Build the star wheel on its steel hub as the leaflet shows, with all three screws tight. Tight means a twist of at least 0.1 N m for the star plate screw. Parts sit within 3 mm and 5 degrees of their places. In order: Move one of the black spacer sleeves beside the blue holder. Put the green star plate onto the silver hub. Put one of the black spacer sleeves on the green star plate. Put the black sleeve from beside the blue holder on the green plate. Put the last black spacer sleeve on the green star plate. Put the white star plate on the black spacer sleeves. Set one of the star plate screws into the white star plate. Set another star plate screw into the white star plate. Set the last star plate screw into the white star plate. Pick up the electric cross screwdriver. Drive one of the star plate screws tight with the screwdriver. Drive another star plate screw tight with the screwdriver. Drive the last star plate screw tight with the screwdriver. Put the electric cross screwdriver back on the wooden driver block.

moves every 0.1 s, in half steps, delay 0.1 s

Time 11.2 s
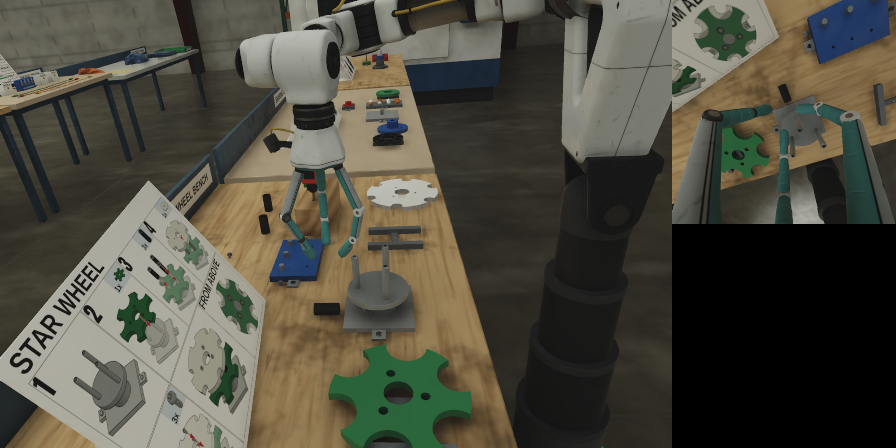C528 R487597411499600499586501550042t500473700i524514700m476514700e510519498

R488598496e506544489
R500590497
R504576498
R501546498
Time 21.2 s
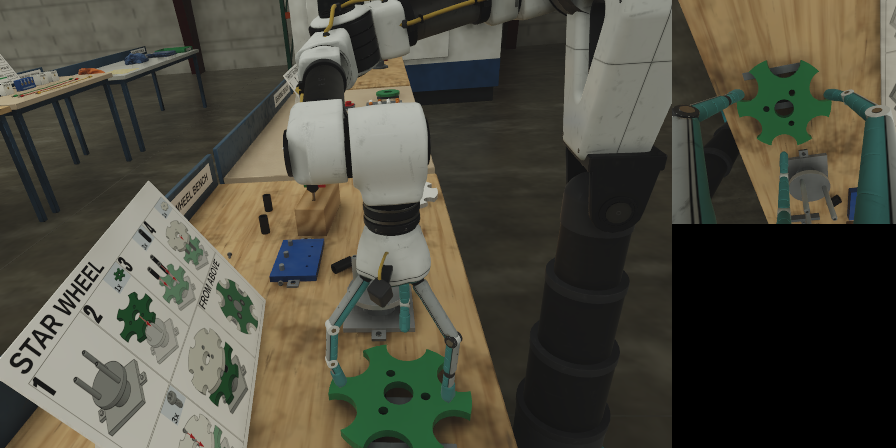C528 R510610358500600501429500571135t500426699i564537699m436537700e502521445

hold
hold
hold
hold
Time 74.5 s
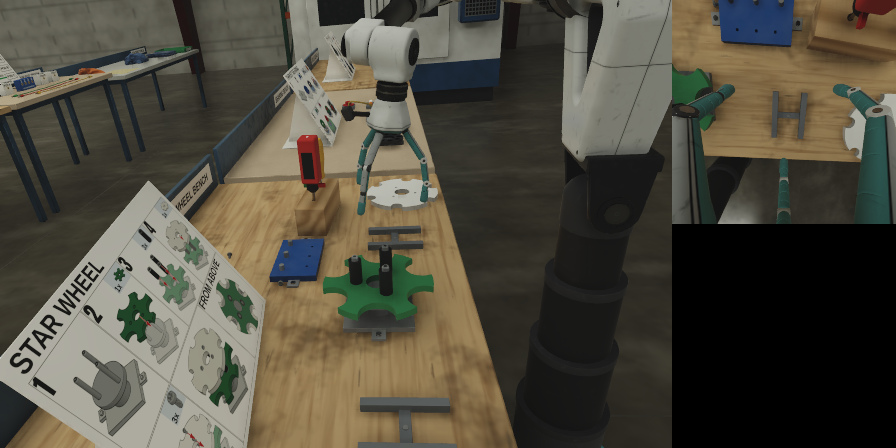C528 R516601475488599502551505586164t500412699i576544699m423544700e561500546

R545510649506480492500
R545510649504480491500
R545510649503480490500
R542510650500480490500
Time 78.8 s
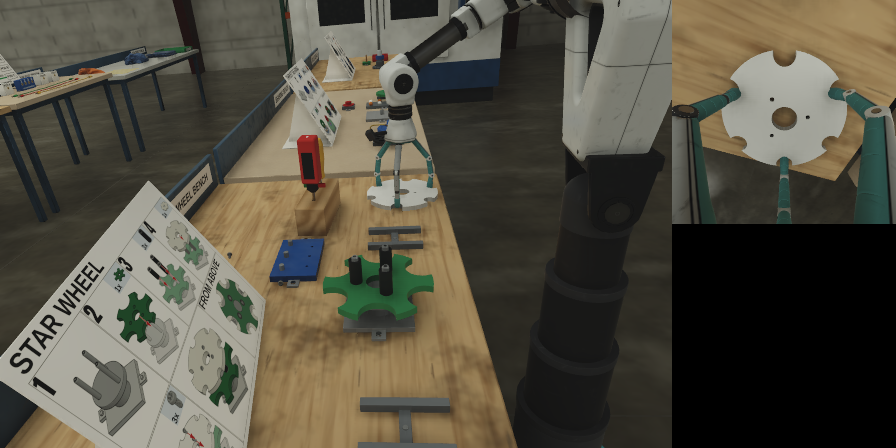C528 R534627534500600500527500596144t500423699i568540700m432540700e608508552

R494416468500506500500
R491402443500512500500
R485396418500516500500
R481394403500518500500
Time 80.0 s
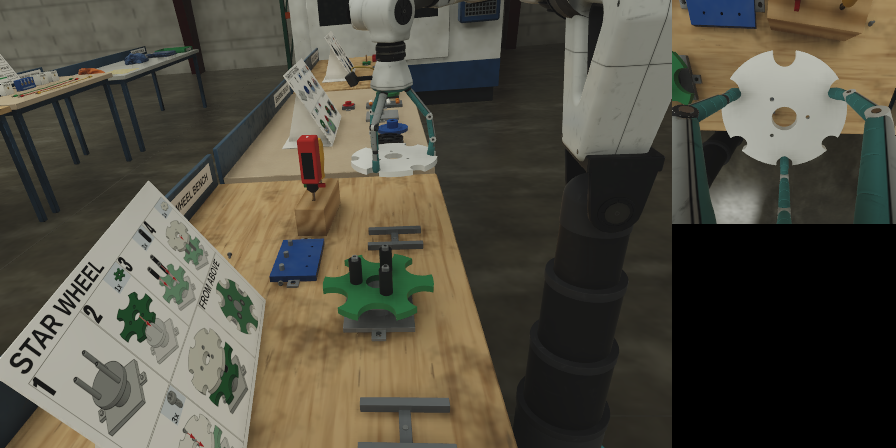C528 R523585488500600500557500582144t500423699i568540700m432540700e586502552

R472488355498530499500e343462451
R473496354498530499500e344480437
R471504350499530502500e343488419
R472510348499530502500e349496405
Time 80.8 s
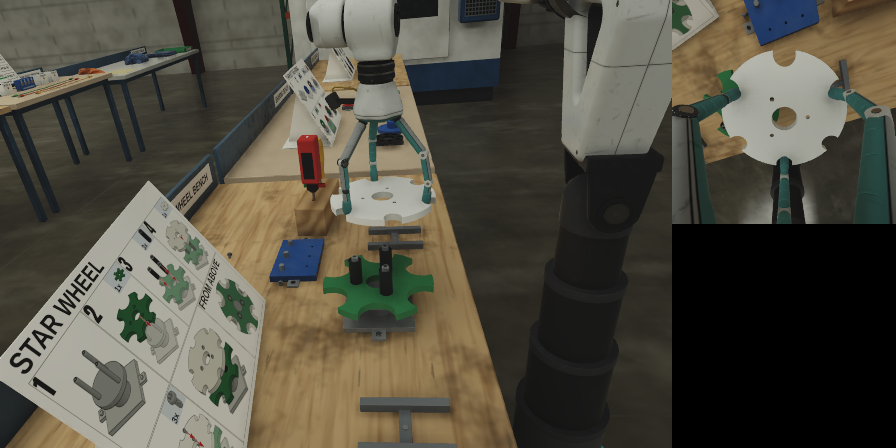C528 R512587436500600501583499556144t500423699i568540700m432540700e528494523

R477534372499526502500e422526388
R482530398499520502500
R492530438
R497528470499506502500
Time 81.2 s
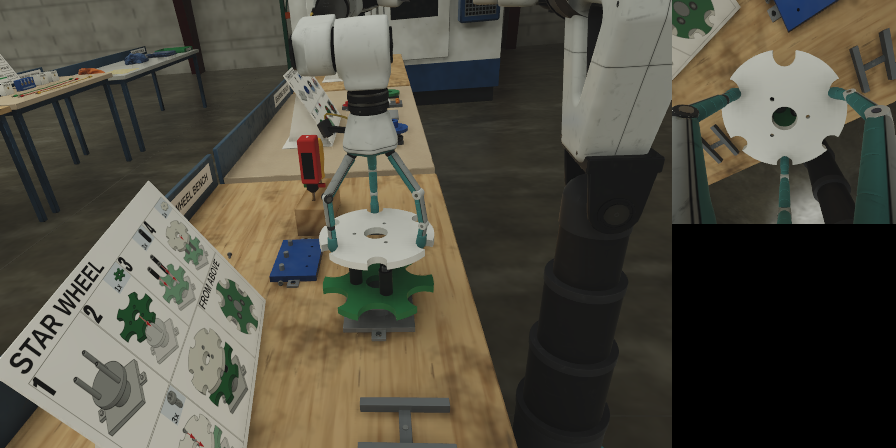C528 R508593414500600501590499543144t500423699i569539700m432541700e511498501

R502520491
R503508500
Rm539476501
hold
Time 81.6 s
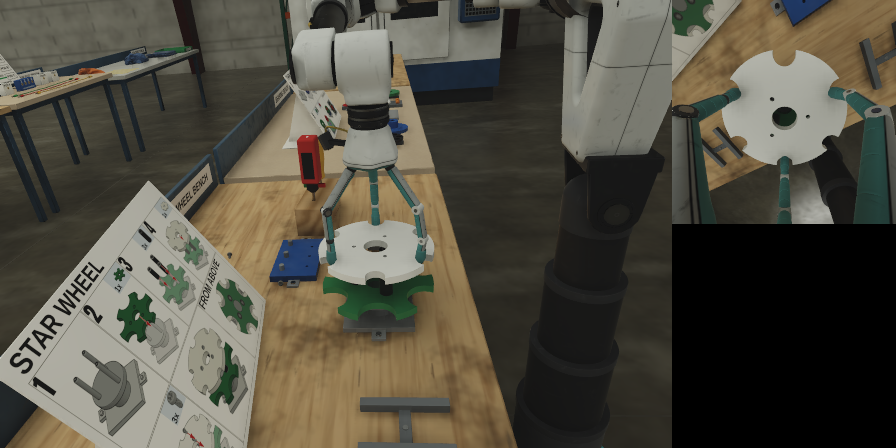C528 R507597413500600500591500542144t500423699i569539700m432541700e509501498

hold
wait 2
R501500496500500497500
R501504496
R501508496
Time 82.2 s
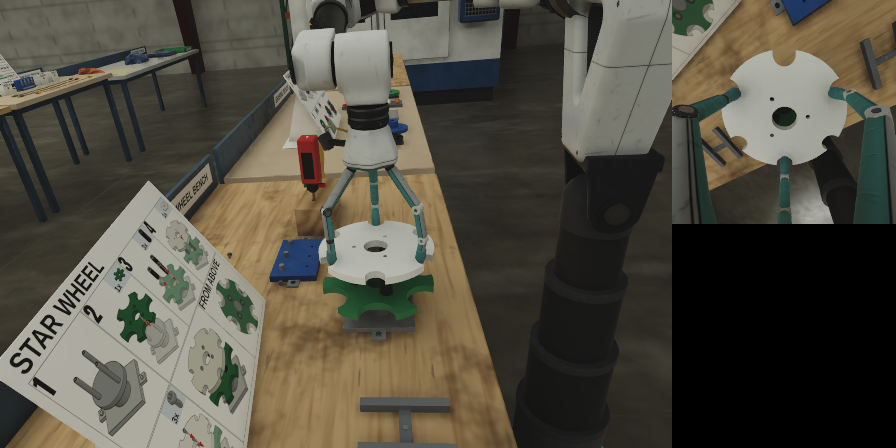C528 R507597413501600500591499542144t500423699i569539700m432540700e509501498

R501508498
R501508498
R501506498
R502506497
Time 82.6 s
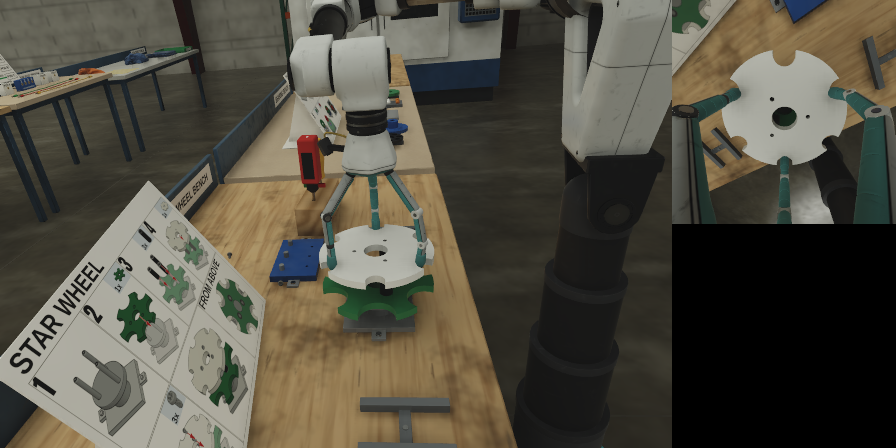C528 R507599413501600500591499542144t500423699i569539700m432540700e509503498

R502506497
hold
R501500498
Ri459475501m539475501
hold
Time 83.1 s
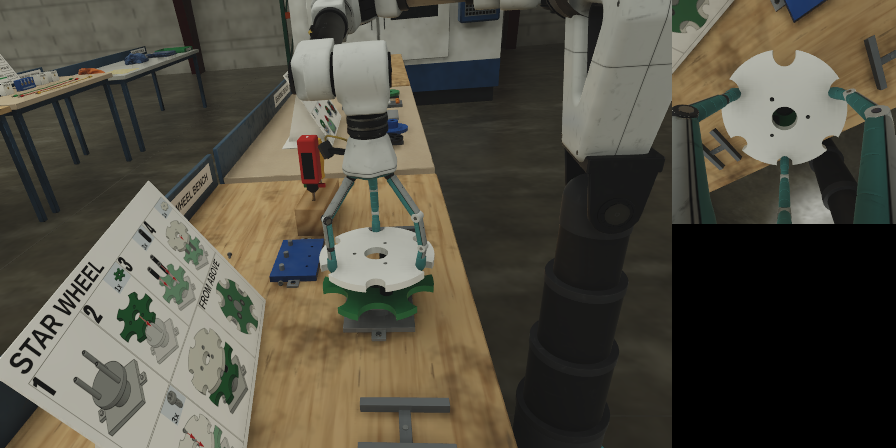C528 R507600412501600500591499542144t500423699i569540700m432540700e509504497

hold
R502500497t500524502i469481502m529481502
Rt500508501i490494502m510494502
Rt500499500i501500500m500501500
Rt500499500i501500500m499501500
R501500498t500498500i501501500m499501500
R501500498t500498500i501501500m498500500
Rt500493500i504502500m495502500
Rt500493500i505503500m493503500
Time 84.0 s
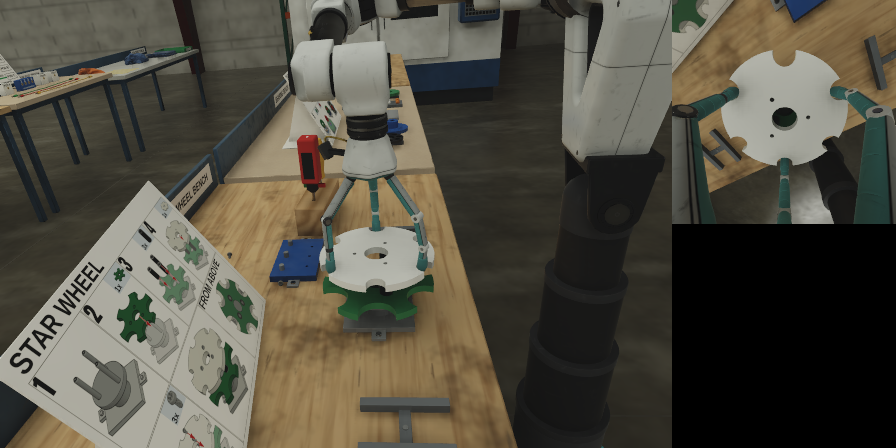C528 R507600413501600500591499542152t500418699i572542699m429542700e509504497

Rm496502500
hold
R502496497
R502482497
R501468498
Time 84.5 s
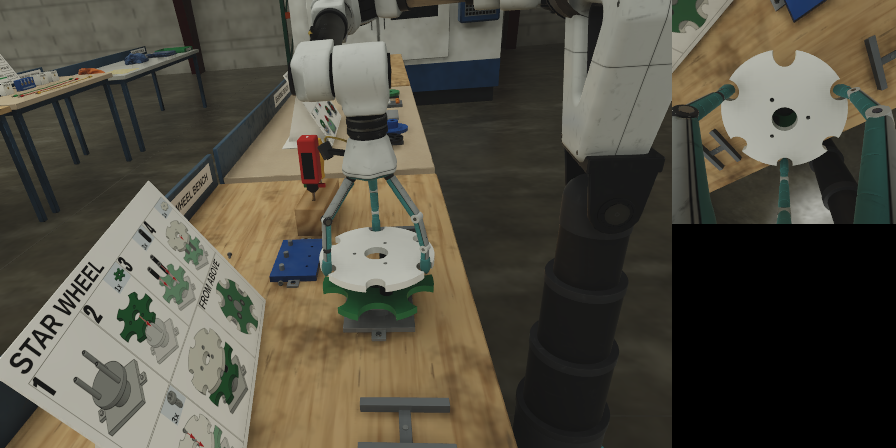C528 R507600413501600500591499542164t500412699i576544699m424545700e509504498

R501460498
R501464498
R502476497
hold
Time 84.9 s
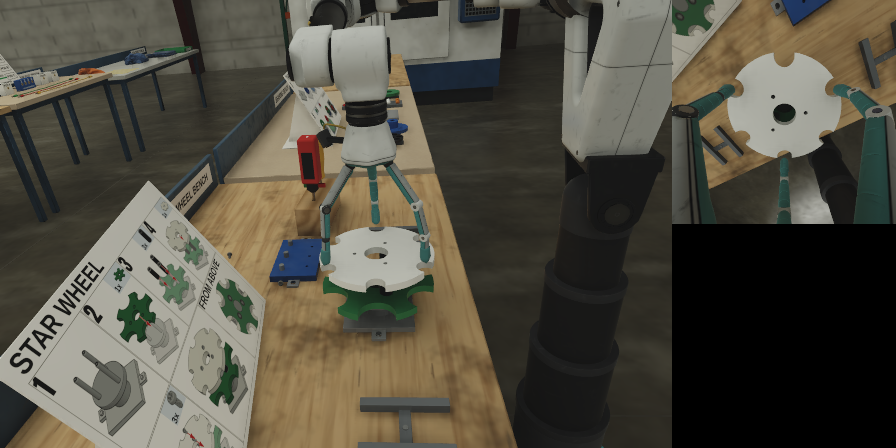C528 R507595413501600500591499542164t500412699i576544699m424545700e510501498

hold
hold
hold
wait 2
R487486533497494518500t500507500i495497500m504497499
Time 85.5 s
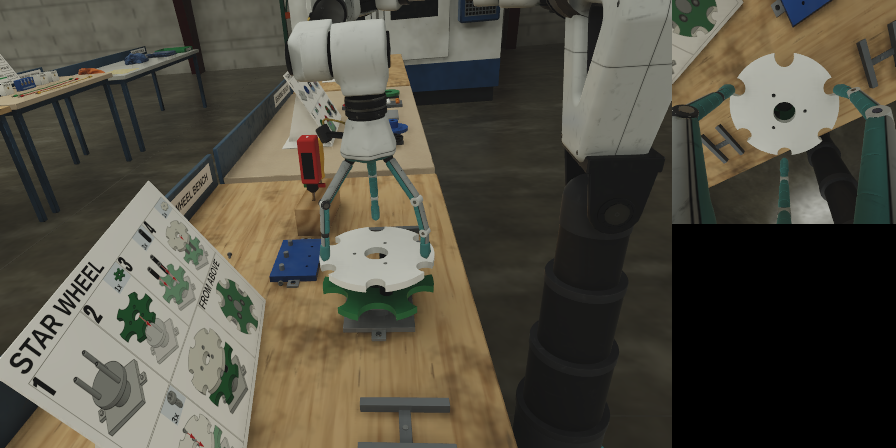C528 R507594413501600500591499542164t500412699i576544699m424545700e510500498

R468476569493490535500t500512500i490494500m508495499
R442470599492484550500t500513500i490494500m509494500e578458619
R423474605495484549500t500513500i490494500m511494500e584466617
R399482599500484543500t500513500i490494500m511493500e577476594
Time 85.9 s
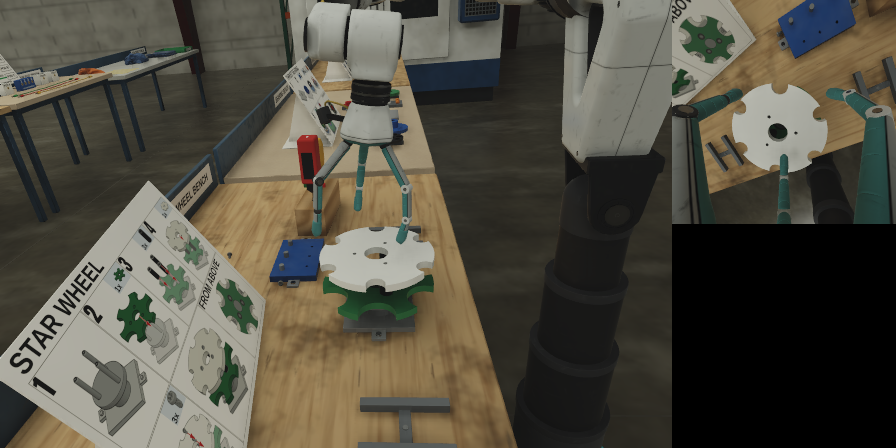C528 R499590424481598496586519547139t500426699i566538699m433539699e517496510

R385492588505486534500t500513500i490494500m510494500
R374504580509488522500t500513500i490494500m511494500
R370516575510490510500t500513500i489494500m511494500
R369528574510490497500t500513500i489494500m511494500e510518513
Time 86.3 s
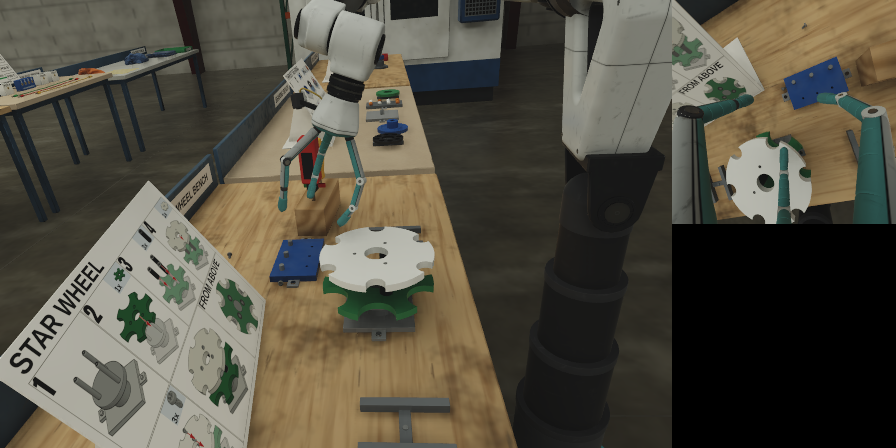C528 R478589441463593495577533555106t500444699i553530699m447531699e528493524

R370538572508492489500t500512500i490494500m511494500e492522494
R370546572507492478500t500512500i490494500m511494500e475528476
R371552570506492472500t500512500i490494500m510494500
R374554567504492468500t500512500i490494500m510494500
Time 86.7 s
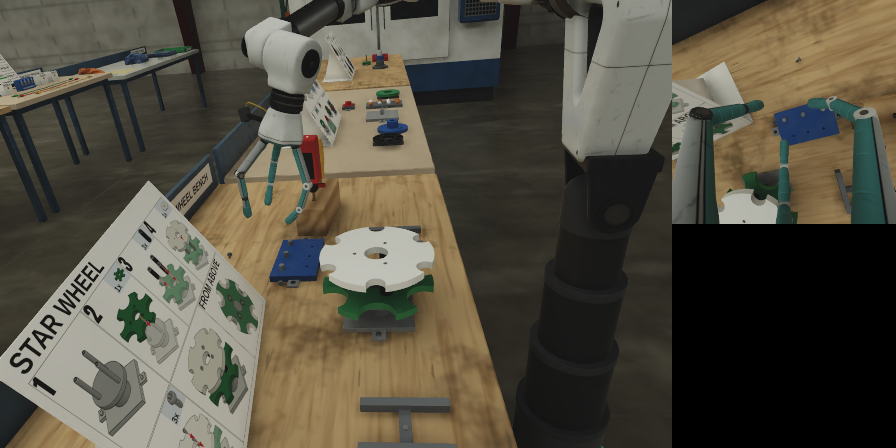C528 R455597454472596498576523560074t500460699i539523699m461523699e527497523

R379556564504494465500t500512500i490494500m510494500
R392558556503494470500t500512500i490494500m510494500
R407562550502494474500t500512500i490494500m510494500
R434564538503496482500t500504500i490494500m510494500
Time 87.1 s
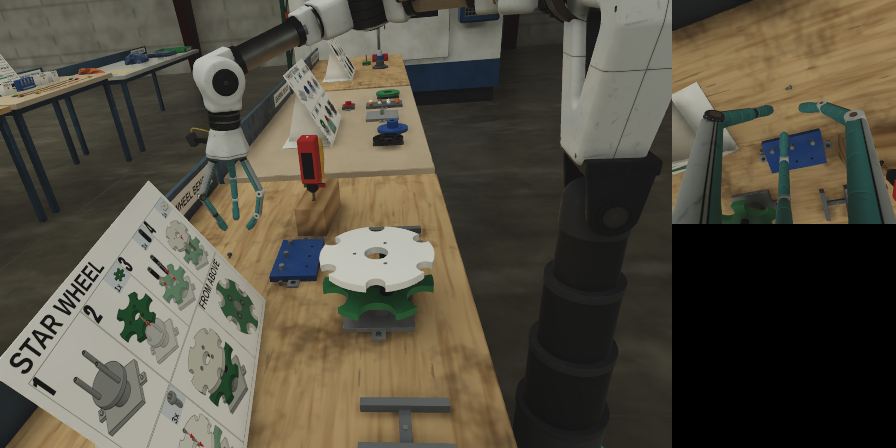C528 R435607466494600499577505564043t500477699i526515700m474515699e516507510

R463566522503498490500i495497500m505497500
R487554508t500508498i491495497m508495497
R499532502t500502500i498499500m501499500
Rt500501500i497498500m503498500
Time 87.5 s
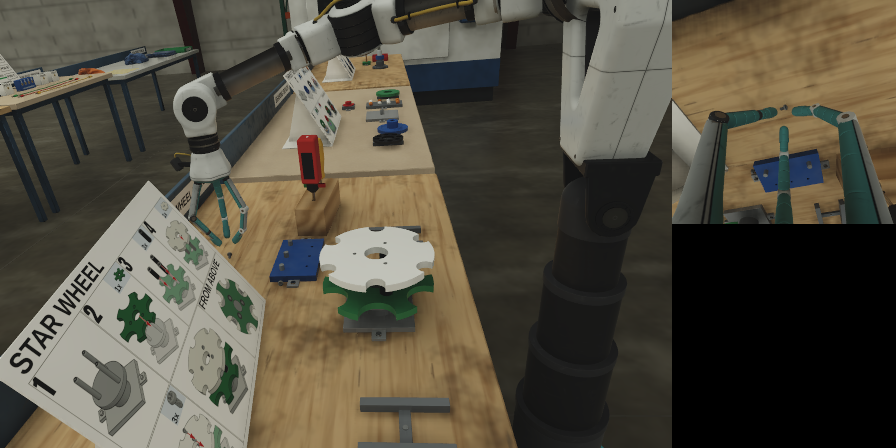C528 R429619470501600500576499565022t500484698i516509698m484509698e510518497

Rt500509497i486492496m514492496
Rt500500501i500500501m500500501
Rt500502500i497499500m502499500
Rt500494502i507504503m493504503
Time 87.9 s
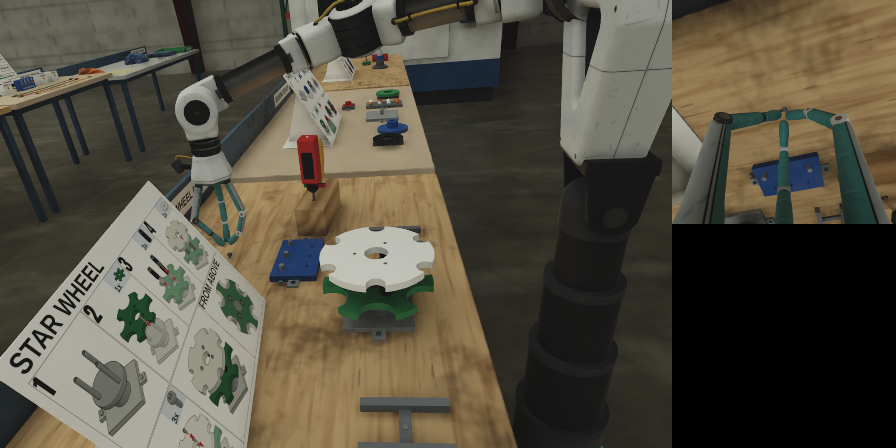C528 R429619470500600500576500565013t500487698i511506698m489506698e510519496

hold
hold
hold
R500518497500502500500
R500536497
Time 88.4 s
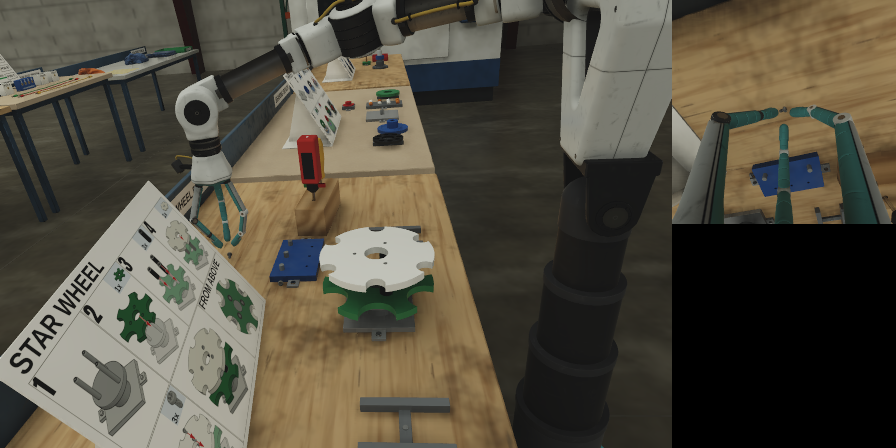C528 R429619470500600500576500565022t500483699i515509700m485509700e510519497

R500546497
R500536497
R503520500
hold
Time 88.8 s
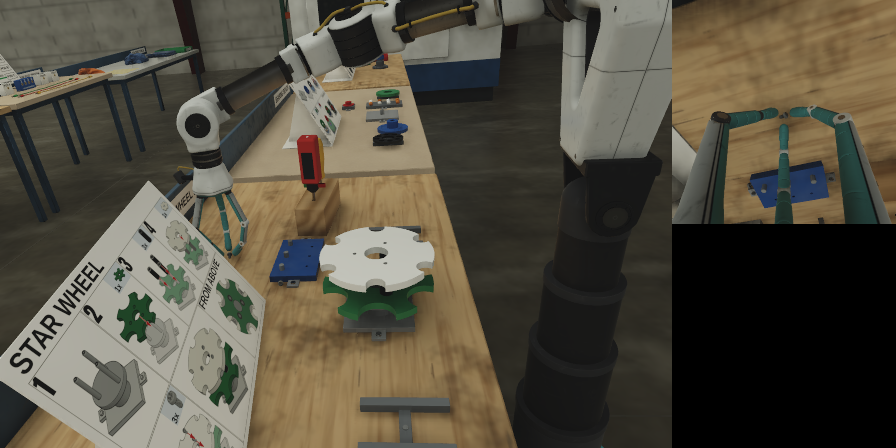C528 R428626470500600500577500564022t500483699i515509700m485509700e509523493

hold
hold
R502498497t500502500i497499500m502499500
Rt500504500i496498500m504498500
Rt500504500i495497500m504498500
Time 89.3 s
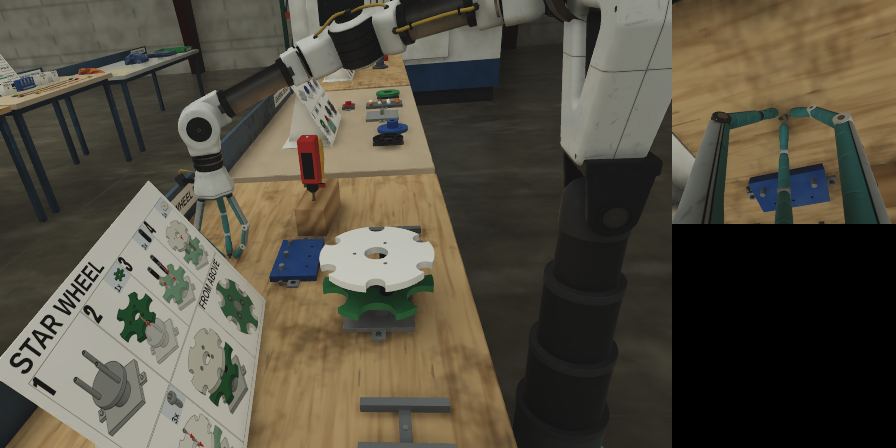C528 R428627470500600500577500564019t500484699i514508700m486508700e509524493

Rt500504500i496497500m504498500
Rt500504500i496497500m504497500
Rt500504500i496497500m504497500
Rt500504500i495498500m504498500
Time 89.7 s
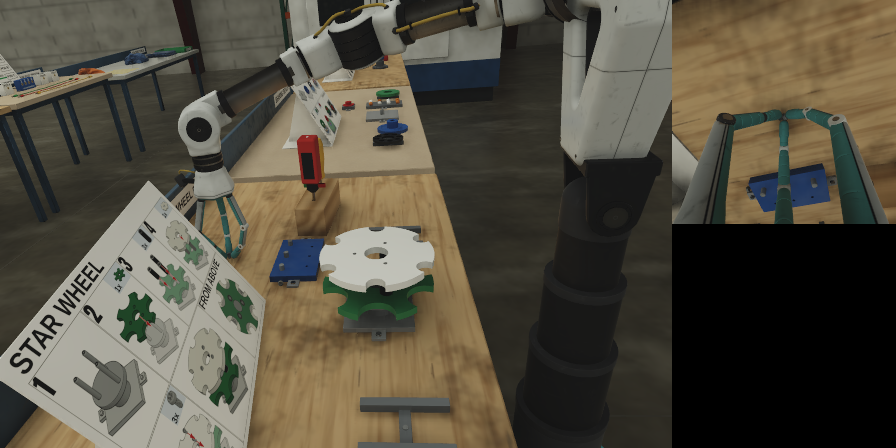C528 R428627470500600500577500564007t500490699i508505700m491505699e509524493

Rt500499500i499500500m505498500
Rt500502499i496498498m504498498
Rt500507498i490494496m509495496
Rt500507498
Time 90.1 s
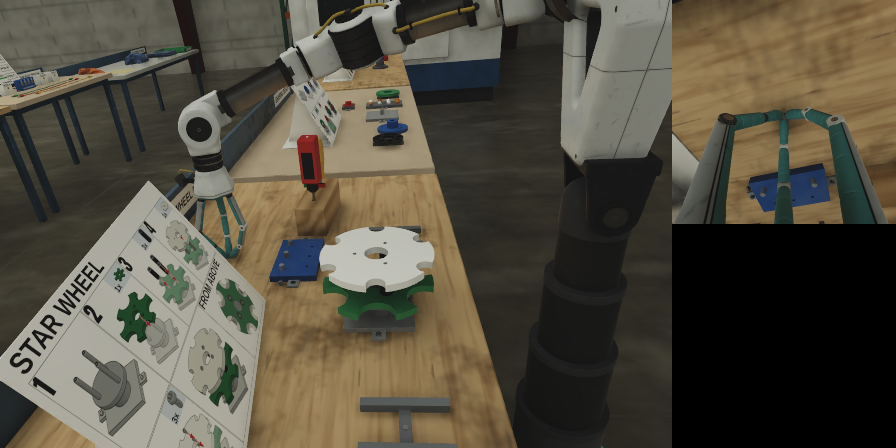C528 R428627470500600500577500564005t500491699i508504700m493504700e509524493

hold
Ri491495496
hold
Rm508497497
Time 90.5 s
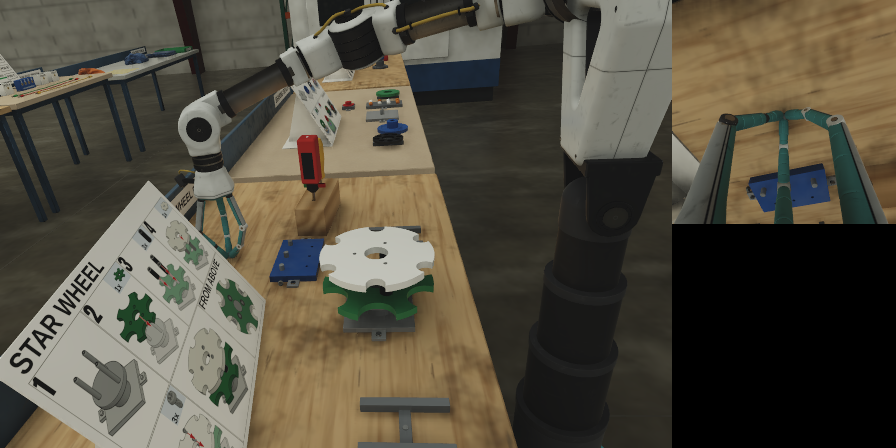C528 R428627470500600500577500564003t500492699i507504699m493503699e509524493

hold
R501496498
R501486498
R502472497
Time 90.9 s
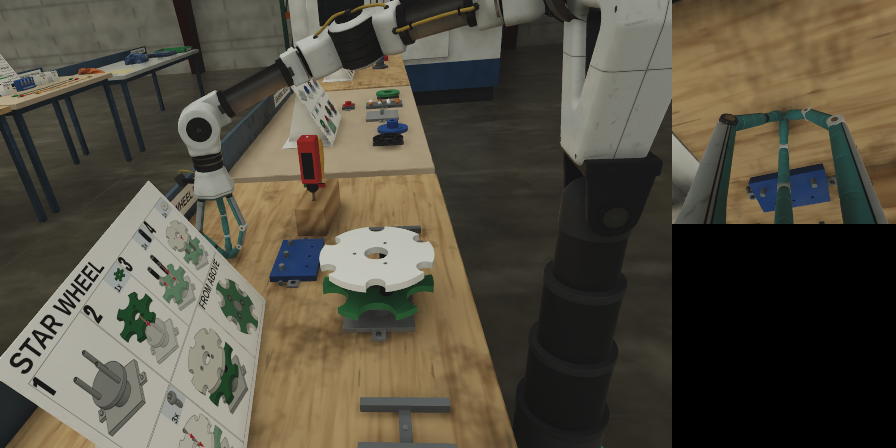C528 R428627470500600500577500564003t500492699i507504699m494503699e509524493

R508444493
R518422486500502500500
R544406468
R570400448500504500500
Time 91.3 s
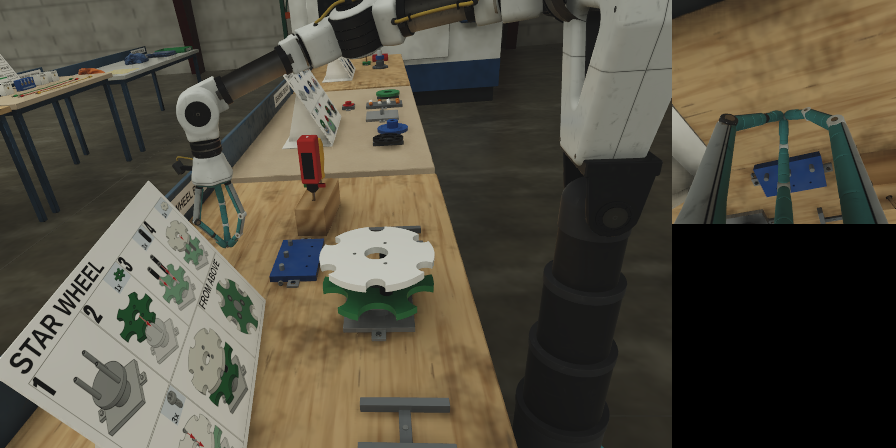C528 R430618469500600500577500564003t500492699i507504699m494503699e510519497

R593400430
R603406420498504499500
R614422413498504499500
R620440408500504497500m509498497
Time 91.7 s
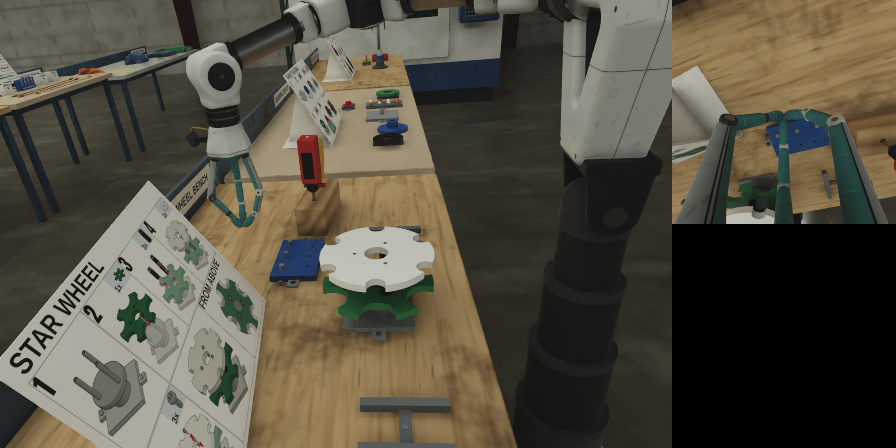C528 R445601457499600500578501562003t500492699i507504699m494503699e514506507

R625462404500504497500e510462513
R628478401500504497500
R629488400500504497500
R629488400500504497500
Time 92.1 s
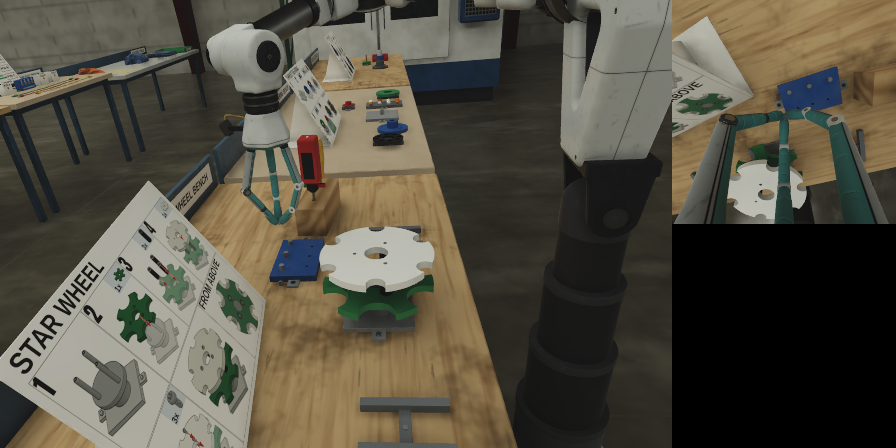C528 R467595440499600500580501560003t500492699i508504699m494504699e517498510

R628484401500506497500
R624482406
R609486417500504500500
R586494433t500505498i490496497m508498497
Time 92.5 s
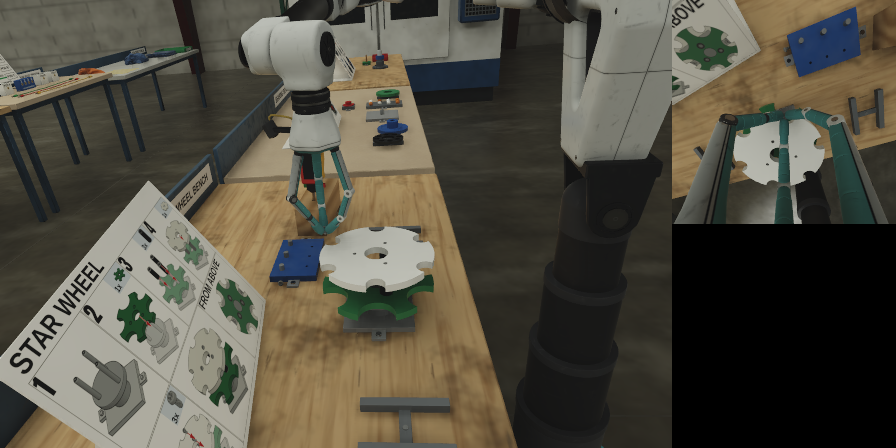C528 R489592423500600500582500558003t500492699i508504699m494504699e514496506

R555512457500502500500
R529526479e493510490
R510524493500502497500
hold
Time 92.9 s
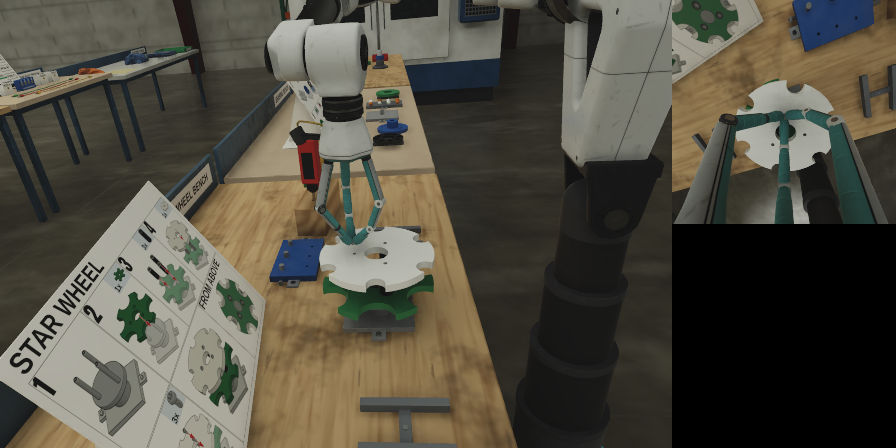C528 R498595416499600500582500557003t500493699i507505700m494504699e511496500

R501502498
hold
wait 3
R501500496
R502504494
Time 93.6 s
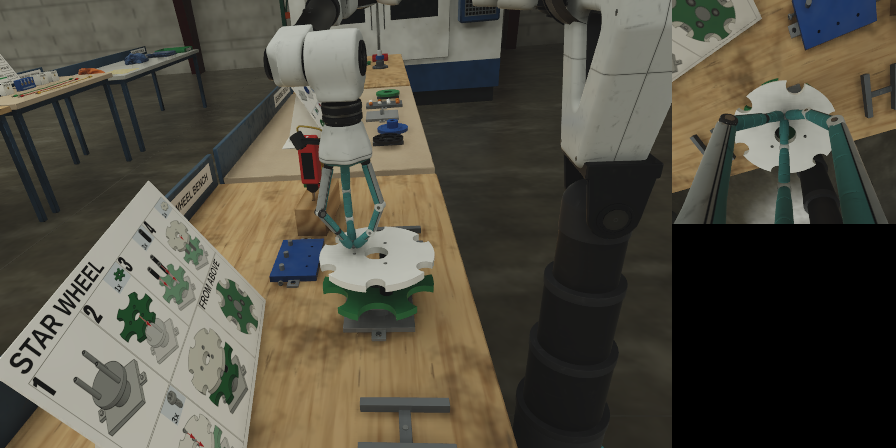C528 R498596416500600500582500557003t500493699i507505700m494504699e511496500

R502506491
R503506492
R502504494
hold
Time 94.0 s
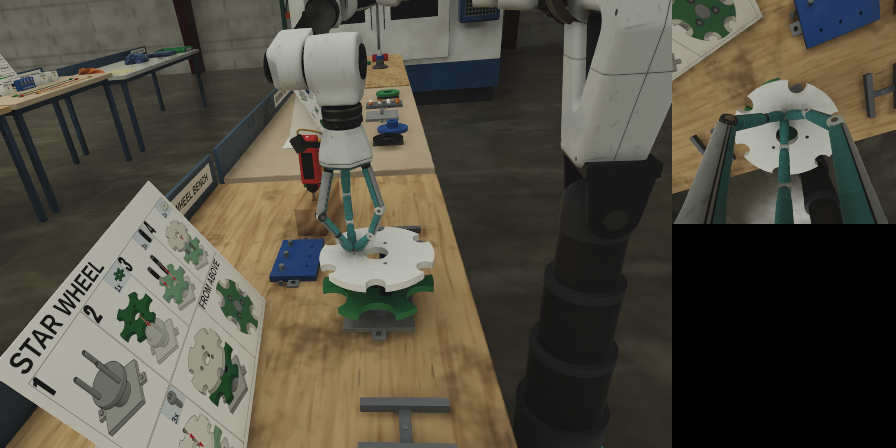C528 R498597415500600500582500557003t500493699i507505700m494504699e510497499

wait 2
Rt500503499i492496497m506499498
Rt500501500i497499499m502500499
Rt500499500i501500500m499500500
Rt500499500i501501500m499500500
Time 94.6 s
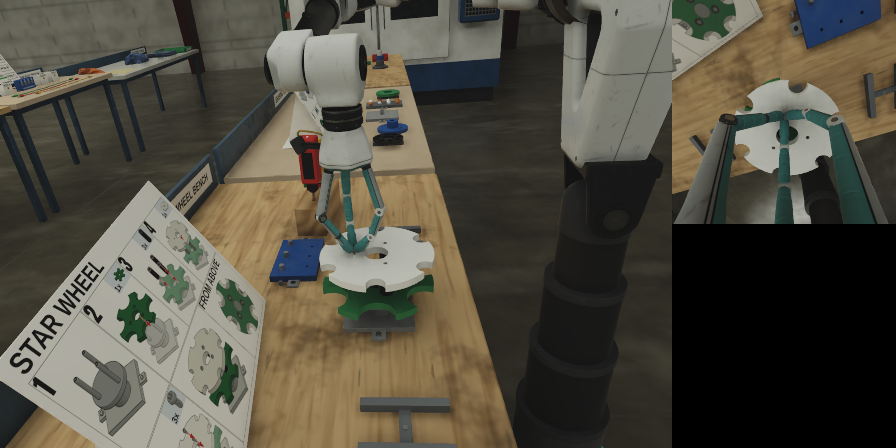C528 R498597415500600500582500557004t500493699i508505700m493505699e510497499

Rt500498500i502501500m499501500
Rt500497500i502501500m498502500
Rt500494500i505503500m495503500
Rt500495500m495503500
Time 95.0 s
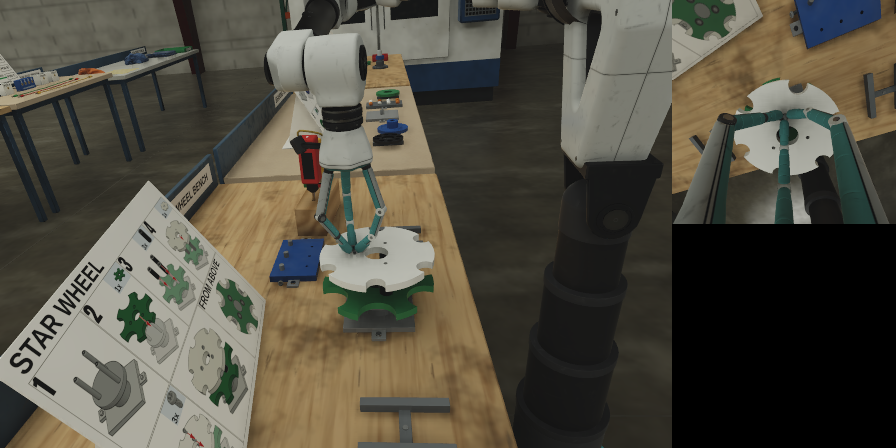C528 R498597415500600500582500557008t500490699i510506700m492506699e510497499

Rt500496500m496502500
hold
Ri500500499
hold
Rt500499501
hold
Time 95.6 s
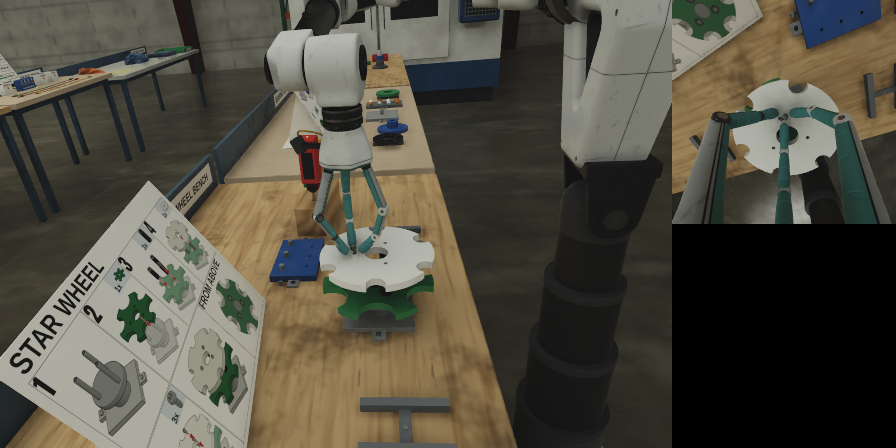C528 R498597415500600500582500557020t500483700i514509699m486509699e510497499

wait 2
R502498491
R504498485
R502498484
R502498487
Re498492496
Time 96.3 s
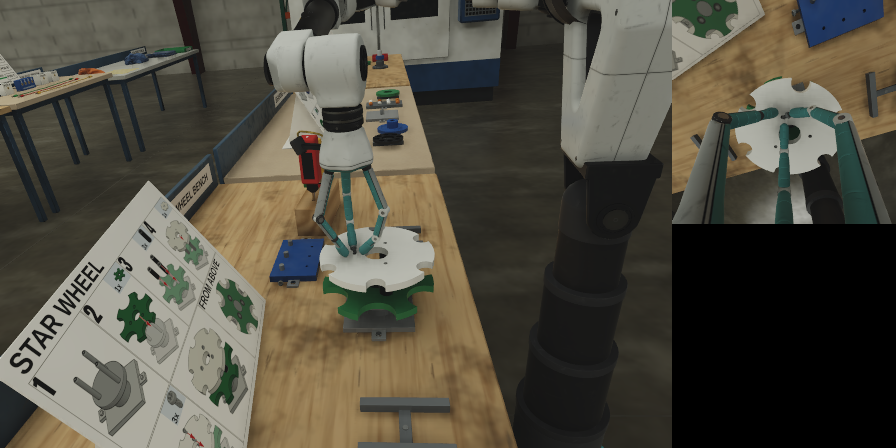C528 R498597414500600500582500557020t500483700i514509699m486509699e509497497

R502496494
R502492494
R503494492
R503492492
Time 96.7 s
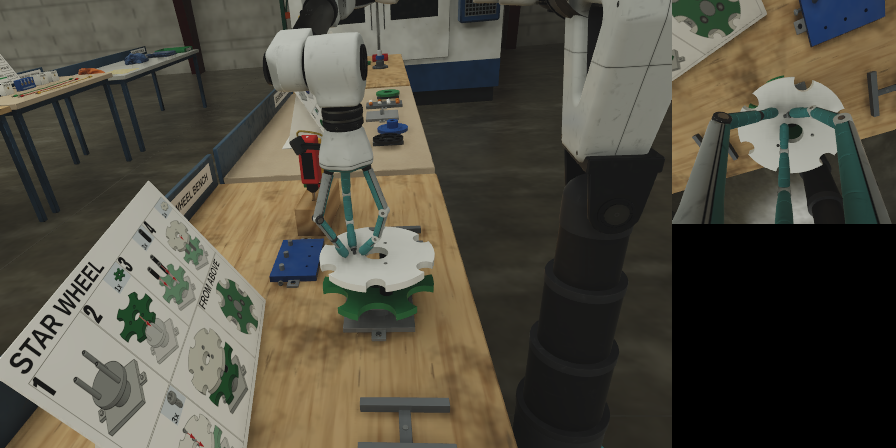C528 R498597413500600500582500557020t500483700i514509699m486509699e509496496

R503492492
R502492491
R502494491
R500496493
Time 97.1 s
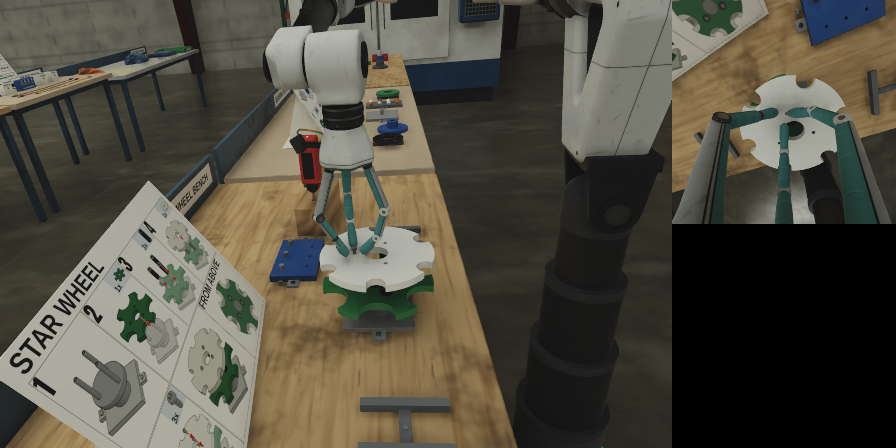C528 R499596412500600500582500557020t500483700i514509699m486509699e508496495

R500496493
R502498494
R503500492
R503502492
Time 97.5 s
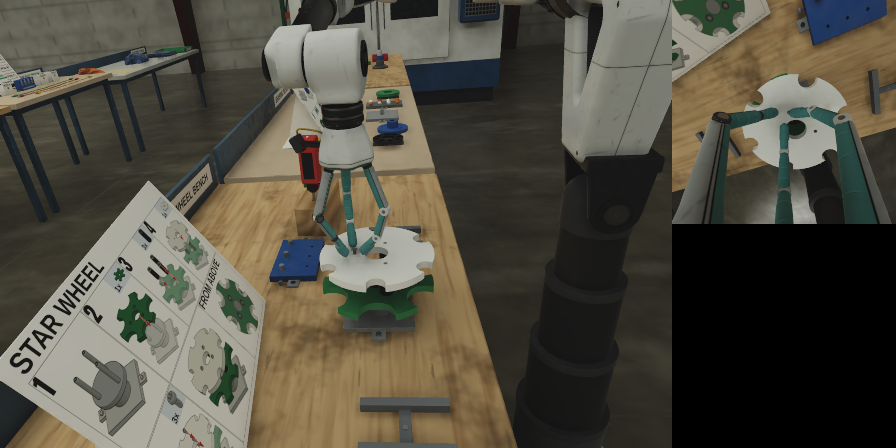C528 R499595411500600500582500557020t500483700i514509699m486509699e508495495

R502500491
R503500490
R503498490
R503498490
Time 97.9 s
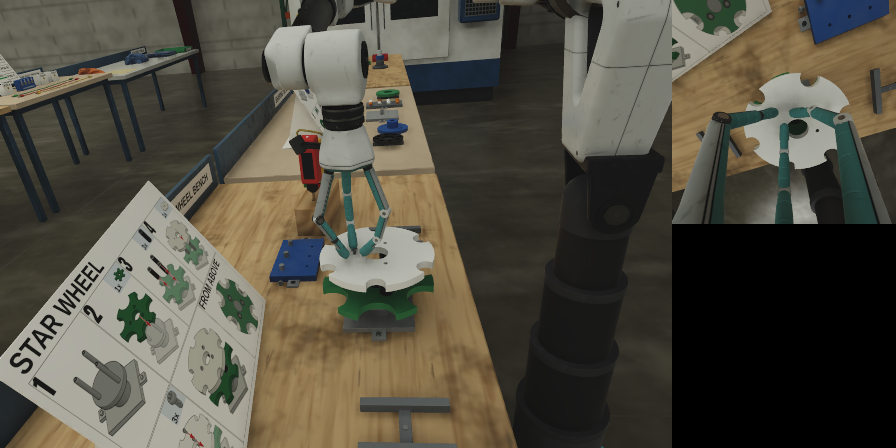C528 R499596410500600500582500557020t500483700i514509699m486509699e508496494

R502496491i501500501
R502492494
R502486501
R497482510i499499500
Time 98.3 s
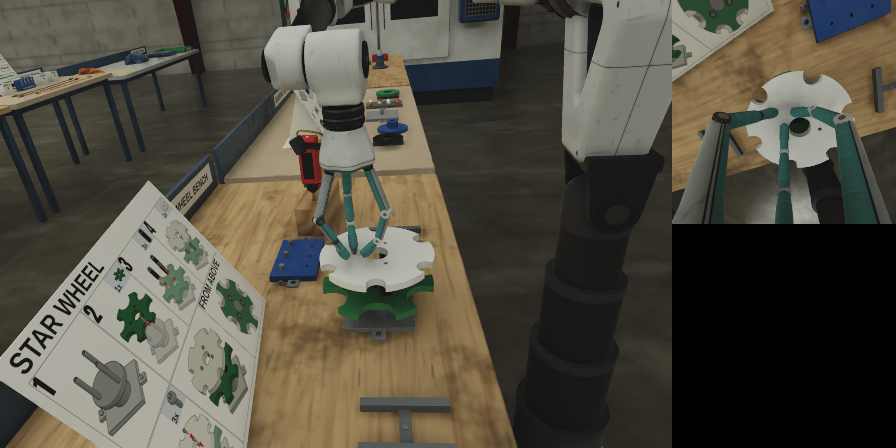C528 R499595409500600500582500557021t500483700i515509700m486509699e507496493

R494480521
R492482524500498500500
R493486522
R495492514
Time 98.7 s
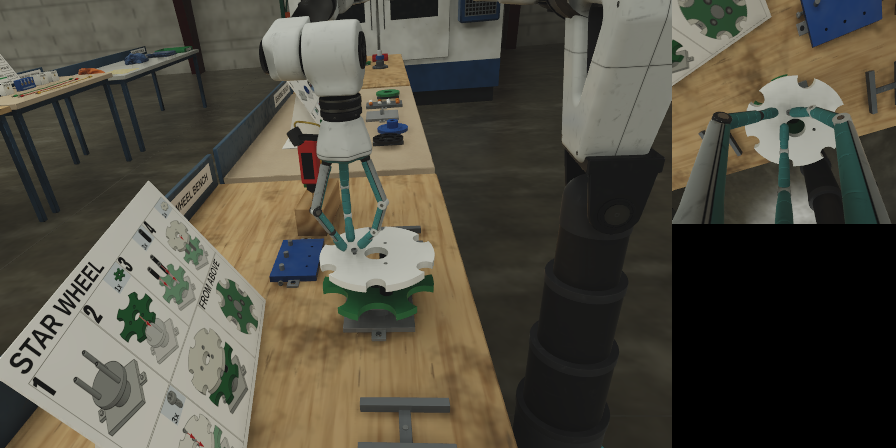C528 R498592412500600500582500557020t500483700i514508700m486509699e509494496

hold
hold
hold
hold
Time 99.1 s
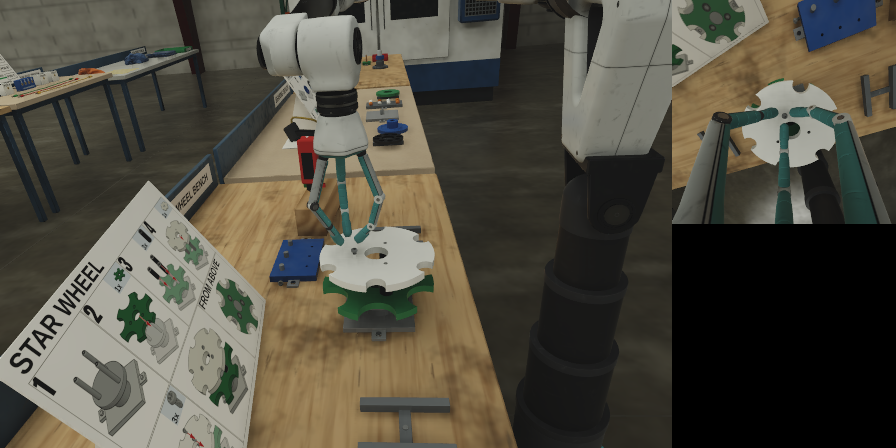C528 R497592414500600500582500557020t500483700i514508700m486509699e510494498

R501460498t500499500i501500500m499500500
R503420500
R502386501
R504382511502502501500
R499394537500508500500
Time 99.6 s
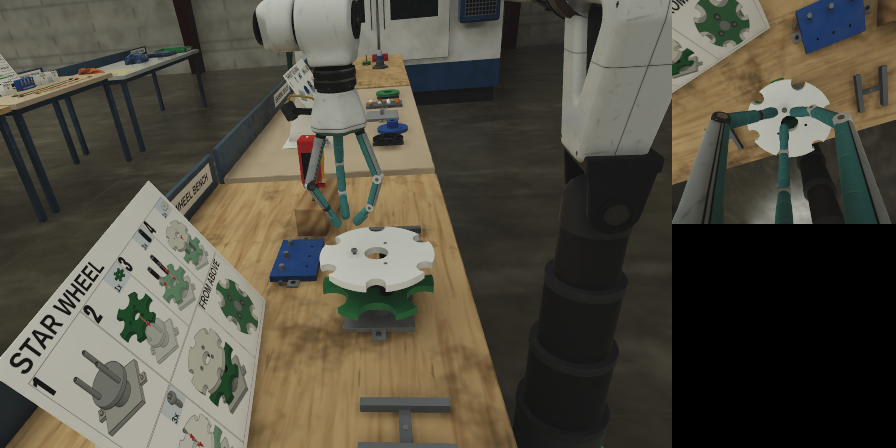C528 R497581414500600500582500557022t500482700i515508700m485509699e511488499

R495414569500514500500
R492440600500518500500e565476587
R491462614500520500500e573488593
R491480621500522500500e579502595
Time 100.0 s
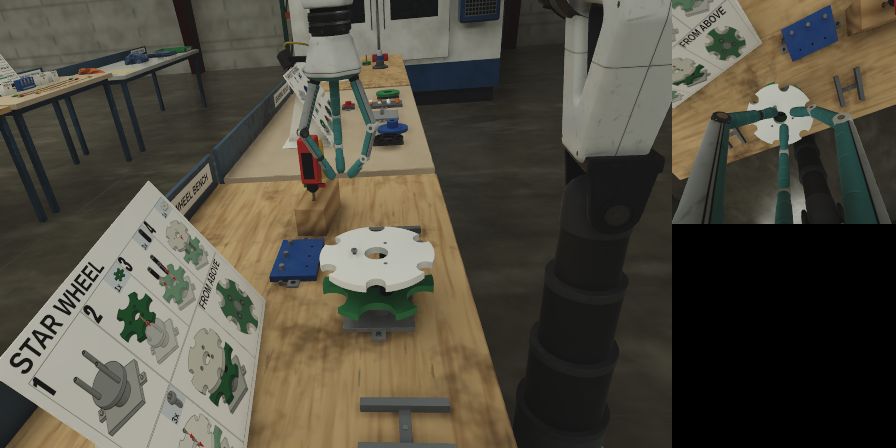C528 R496565425500600500586501552022t500482700i515508700m485509699e519481510

R490492623501522498500e579512590
R490496623503522500500e581514585
R488498622503522500500e582518577
R489498620502522501500e586520573
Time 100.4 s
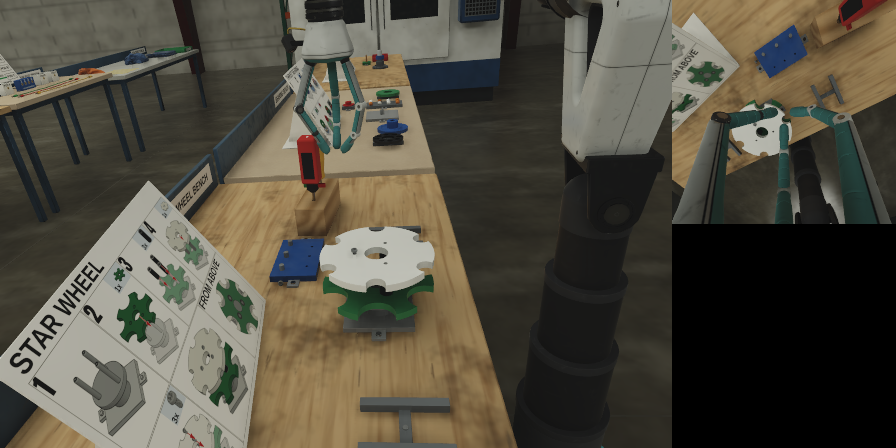C528 R494563447500600499592500540022t500482700i515508700m485509699e533481526

R491498621502522501500e584520564
R491498621500522500500e585516557
R490496623501522498500e580520550
R488496622503522500500e576524545
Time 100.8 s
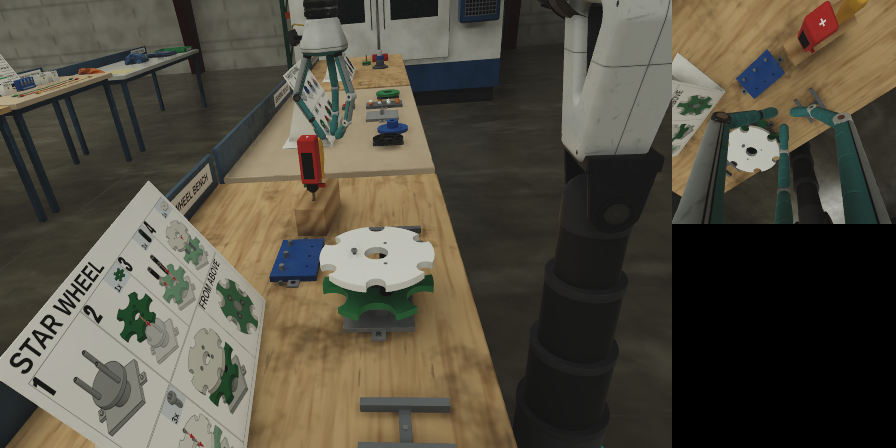C528 R492563469499600499596501527022t500482700i515508700m485509699e548484537

R488496622503522500500e571524539
R488498622502522501500e570516533
R490496623502522501500
R490496623502522501500
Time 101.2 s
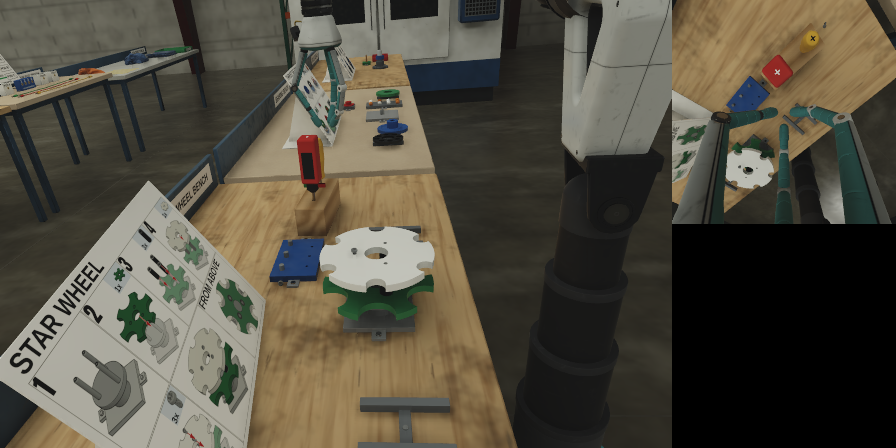C528 R489562491500600500599500513022t500482700i515508700m485509699e560488544

R490496623502522501500
R488498622502522501500
R490500623502522501500
R490508623501522498500
